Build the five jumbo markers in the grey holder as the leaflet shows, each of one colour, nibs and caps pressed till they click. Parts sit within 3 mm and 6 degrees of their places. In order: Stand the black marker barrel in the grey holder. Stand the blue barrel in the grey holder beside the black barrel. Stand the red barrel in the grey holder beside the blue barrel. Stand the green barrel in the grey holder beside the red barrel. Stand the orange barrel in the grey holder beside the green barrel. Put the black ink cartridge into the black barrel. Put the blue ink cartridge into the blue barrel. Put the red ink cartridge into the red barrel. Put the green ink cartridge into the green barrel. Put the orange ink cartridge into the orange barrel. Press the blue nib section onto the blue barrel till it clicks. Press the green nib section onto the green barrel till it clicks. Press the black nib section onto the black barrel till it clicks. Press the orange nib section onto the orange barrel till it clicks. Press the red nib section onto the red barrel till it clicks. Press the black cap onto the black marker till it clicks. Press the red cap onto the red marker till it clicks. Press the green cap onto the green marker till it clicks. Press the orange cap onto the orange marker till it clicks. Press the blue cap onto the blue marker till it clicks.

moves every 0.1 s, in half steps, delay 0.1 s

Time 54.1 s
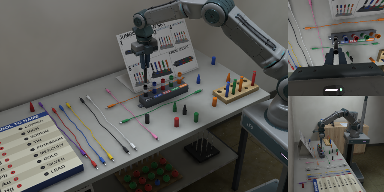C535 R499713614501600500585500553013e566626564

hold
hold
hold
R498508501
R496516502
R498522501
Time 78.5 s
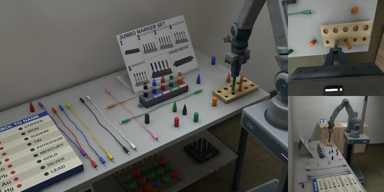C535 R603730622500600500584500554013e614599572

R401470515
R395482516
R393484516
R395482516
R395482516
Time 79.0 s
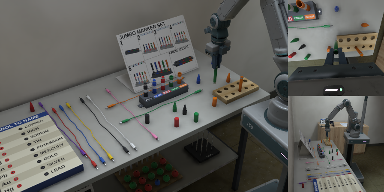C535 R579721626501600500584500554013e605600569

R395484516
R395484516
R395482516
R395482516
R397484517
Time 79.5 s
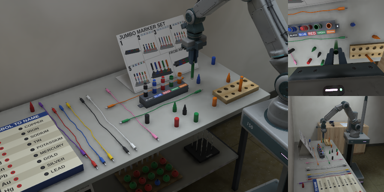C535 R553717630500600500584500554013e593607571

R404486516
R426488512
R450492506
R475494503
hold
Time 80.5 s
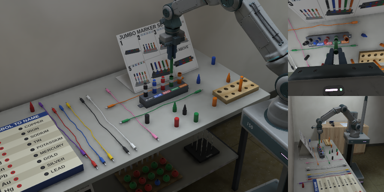C535 R531713634500600500585500553013e582616573

R501522502
R500524500
R499536498
R499550498
R500566500
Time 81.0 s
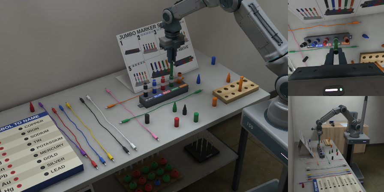C535 R531719634500600500585500553013e581618575

R501572502
R500564500
R500550500
R499532498
R500520500
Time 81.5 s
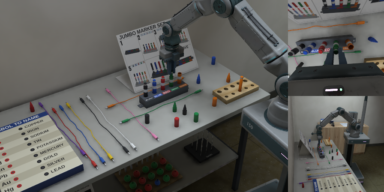C535 R530735634500600500585500553013e576626580

hold
R502502499
hold
hold
hold
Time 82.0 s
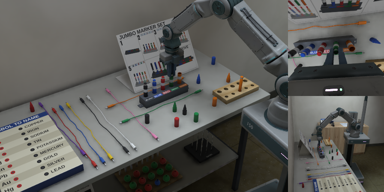C535 R531737634500600500585500553013e576626580

R500502500500500500519
hold
hold
hold
R500480500
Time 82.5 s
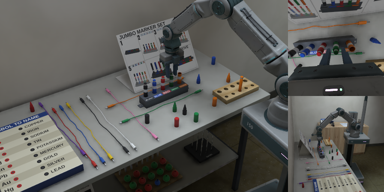C535 R531737634500600500585500553032e576626580

R500450500
R513424499
R534418497
R562434496
R586464495
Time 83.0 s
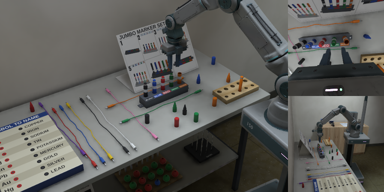C535 R535723634500600500585500553032e581619576

R603494494
R607510492
R607516492
R604518492
R605518493
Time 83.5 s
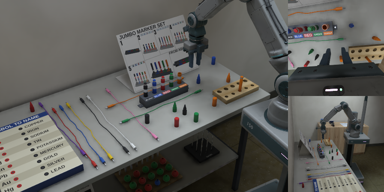C535 R560723632500600500585500553032e594608573

R605518493
R607518492
R605518493
R605518493
R605516493
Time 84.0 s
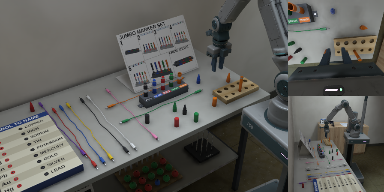C535 R587727629500600500585500553032e605603574

R602516492
R600516493
R585514494
R562510496
R536506497
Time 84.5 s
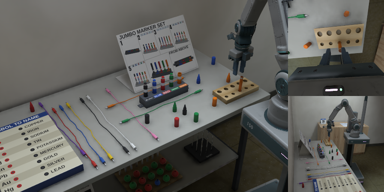C535 R611731627500600500585500553032e616601576

R517504499
hold
R500500500
R498500501500498500500
hold
R500500500
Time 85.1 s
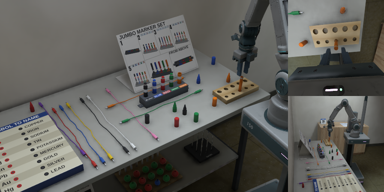C535 R614732627500600500584500554032e618601577

R500502500
R500518500
R502534499
R501536497
R500524500
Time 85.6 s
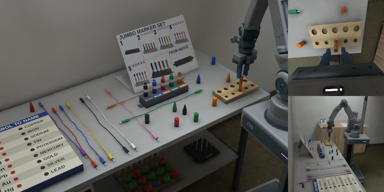C535 R615736627500600500584500554032e618603579

R500510500
R500504500
hold
R500500500500500500468
hold
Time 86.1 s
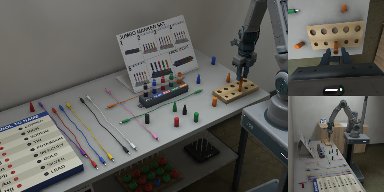C535 R615739627500600500584500554032e617604582

hold
hold
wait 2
R497474499e509486481
R491448500e510474460
R463438506e495474456
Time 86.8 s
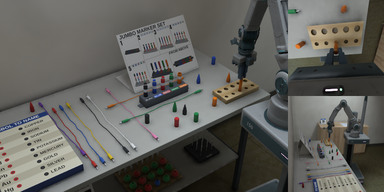C535 R614736627500600500584500554013e618603581

R431448512e476486467
R406462517e465498481
R400470518
R399474516
R397476517
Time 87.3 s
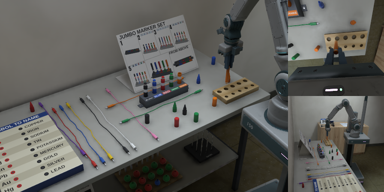C535 R595724631500600500584500554013e612600573

R397476517
R398476518
R398474518
R397476517
R397474517
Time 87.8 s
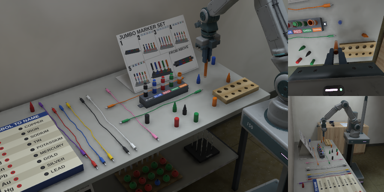C535 R569718635500600500584500554013e602604574

R397474517500502500500
R402476517
R408480516
R433492511
R457502507
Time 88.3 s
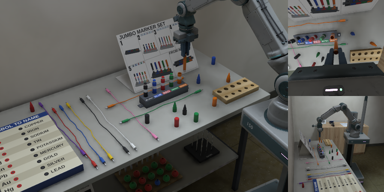C535 R545712640501600499585500553013e590612576

R482506504
hold
hold
hold
hold
R501508502
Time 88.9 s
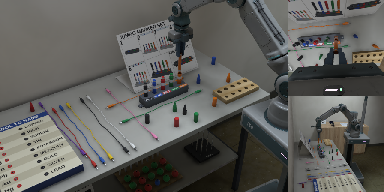C535 R541713641500600500585500553013e587614577

R501518502
R501522502
R500524500
R500534500
R500552500
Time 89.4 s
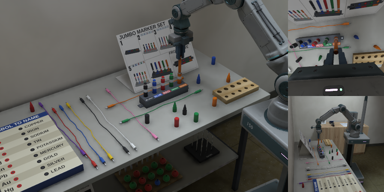C535 R541718641500600500585500553013e586616578

R500566500
R502572499
R502564499
R500550500
R500532500
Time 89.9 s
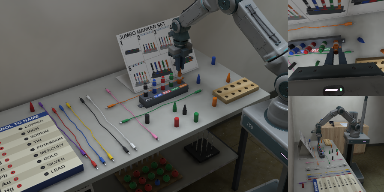C535 R541734641500600500585500553013e582622582

R500520500
hold
R500502500
hold
hold
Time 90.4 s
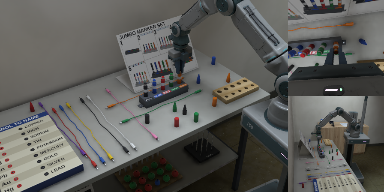C535 R541737641500600500585500553013e581625584

R500500500500500500523
hold
hold
hold
R500482500
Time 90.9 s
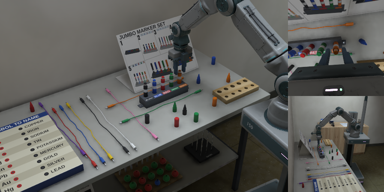C535 R541737641500600500585500553036e581625584

R502450499
R518438509
R547458525e536474507
R569502541
R577540544
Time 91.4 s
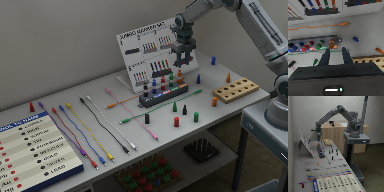C535 R547728644500600500585500553036e585620582

R574564541
R570570538
R562560533
R546544523
R526524514
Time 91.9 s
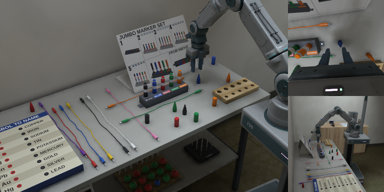C535 R565743654500600500585500553036e592625593

R511510506
hold
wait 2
R500500500
R500514500
R501538502
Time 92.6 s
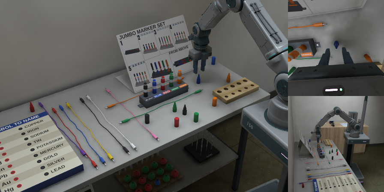C535 R567745655500600500585500553036e593626595

R501558502
R501566502
R502558499
R500540500
R500522500
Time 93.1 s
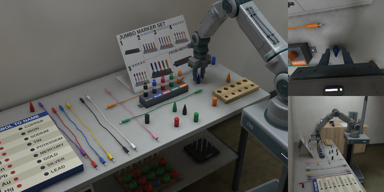C535 R567758655500600499585500553036e591634600

hold
hold
hold
R499500498500500500464
hold
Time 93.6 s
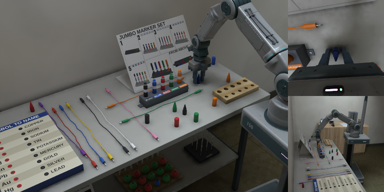C535 R567760655500600500585500553036e590636601

hold
hold
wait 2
R500470500
R500438500
R500406500
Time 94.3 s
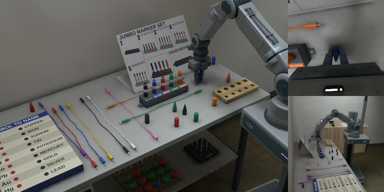C535 R567757655500600500585500553019e590635600

R497398497
R480396490
R460408475
R434436458
R416466446
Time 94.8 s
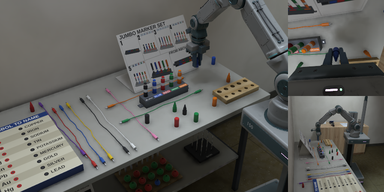C535 R562733652500600500585500553019e593621590

R406488440
R404494441
R404498441
R404498441
R403500439
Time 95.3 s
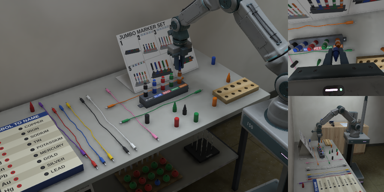C535 R538730637500600500585500553019e582620580

R403498439
R407498442
R413498445e465522477
R432498457
R453498471
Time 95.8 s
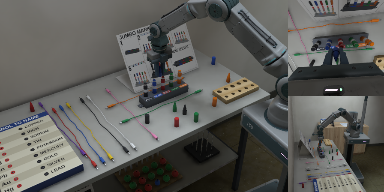C535 R514729623500600500585500553019e571625573

R475498485
hold
hold
hold
hold
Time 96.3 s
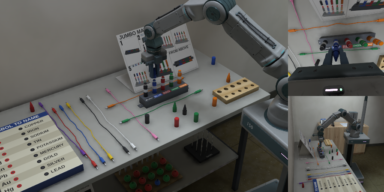C535 R510729620500600500585500553019e569627571

R500510500
R500518500
R500522500
R500520500
R500520500
R500522500
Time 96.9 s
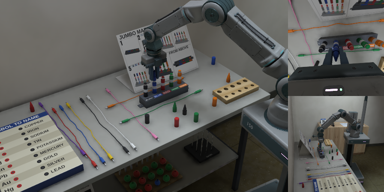C535 R509733620500600500585500553019e568629572

R500520500
R500518500
R500514500
R502518499
R502520499
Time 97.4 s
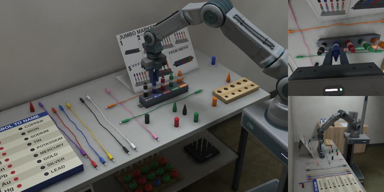C535 R509736620500600500585500553019e567631572

R502522499
R500522500
R500520500
R500506500
R502494499
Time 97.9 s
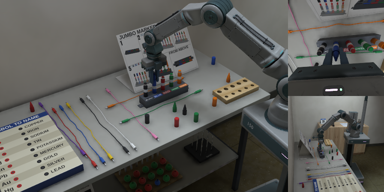C535 R509737621500600500585500553019e566631573

R502486499
R502482499
R500488500
hold
hold
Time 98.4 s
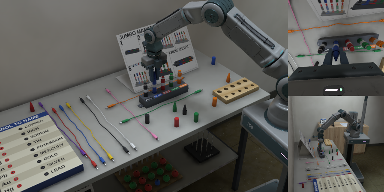C535 R510734620500600500585500553019e567630572

hold
R500508500
R500516500500500500517
R500514500
R500506500
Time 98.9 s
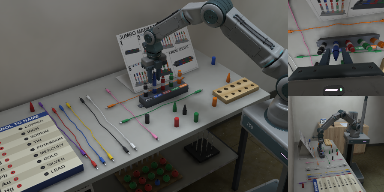C535 R509736621500600500585500553036e567631572

hold
R500494500
R500466500
R500434500
R501406497
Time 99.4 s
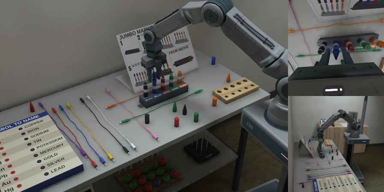C535 R509732621500600500585500553036e567630572

R506402493
R523436474
R544486453
R555536442
R555564444
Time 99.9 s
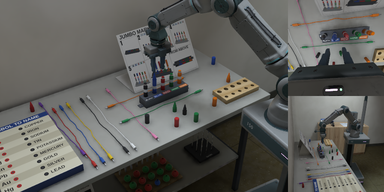C535 R515718614500600500585500553036e574618566

R554578446
R552580445
R550578446
R548572451
R538556463
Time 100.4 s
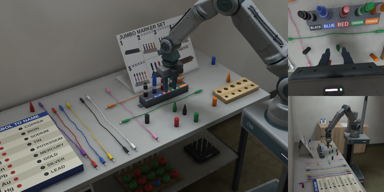C535 R528738600500600500585500553036e575615562

R525538473
R513520485
hold
hold
hold
R498500501502500499500
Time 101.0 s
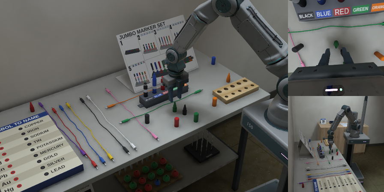C535 R533745595500600500585500553036e574616562

R500504500
R500526500
R501550502
R499564503
R499562503
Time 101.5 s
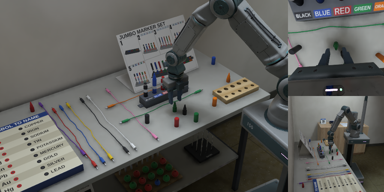C535 R532750596500600500585500553036e572619563

R500548500
R502532499
R500514500
hold
hold
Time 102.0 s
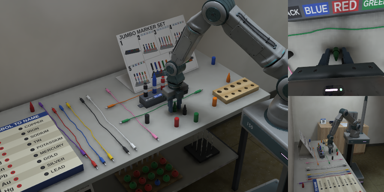C535 R532761596500600500585500553036e567626566

R500500500500500500464
hold
hold
hold
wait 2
R501472502
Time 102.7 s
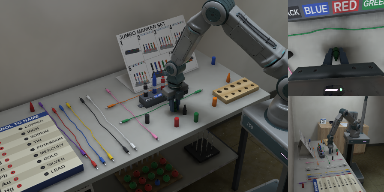C535 R532760596500600500585500553019e567626566

R499444507
R497420526
R498418547e541464508
R496424572
R494436587
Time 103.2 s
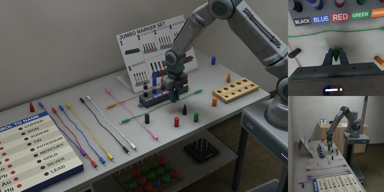C535 R532747601500600500585500553019e573619565

R492444592
R491450595
R493452594
R493458589
R493476567
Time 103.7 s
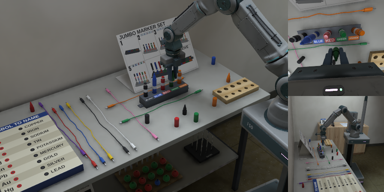C535 R531732624500600500585499553019e578619573

R496494544
R499502518
R499500507
hold
hold
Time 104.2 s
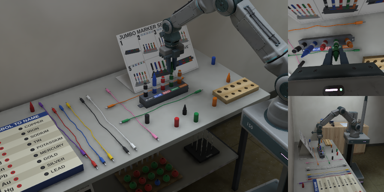C535 R530729634501600500585499553019e579622578

hold
R502508499
R503516501
R501520502
R500520500
R500520500
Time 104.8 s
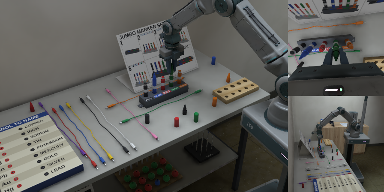C535 R531732634501600500585499553019e578623579

R500522500
R500520500
R500518500
R500514500
R502518499
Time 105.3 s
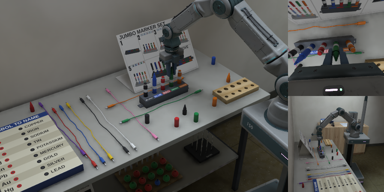C535 R530736634500600501585499553019e577626580

R502520499
R501522497
R500522500
R500520500
R502508499
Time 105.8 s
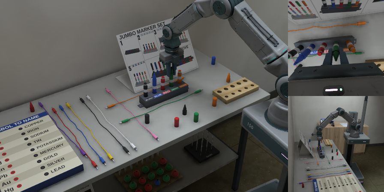C535 R530736634500600501585500553019e576626580

R501494497
R501486497
R502482499
R502488499
hold
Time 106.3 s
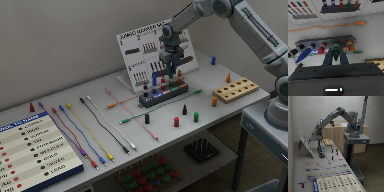C535 R530734634500600501585499553019e577625579

hold
R500508500
R500516500497500499517
R500514500
R500506500500500500500
